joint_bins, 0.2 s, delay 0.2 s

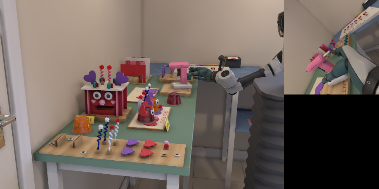R joints -28 53 94 -62 -48 -148, 423 -543 109, 100 -4 -7, -4 -100 2, 96, tips 15 -11 123, 21 101 126, 4 105 125, -12 104 122, -28 101 104. Torso joints 360. Base. Camera 345 1119 434, 20 -94 -27, -98 -20 0

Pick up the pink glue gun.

155 112 110 121 144 116 201 128 131 129 128 127 129 128 125 128 128 127 128 128 126 129 128 128 128 128
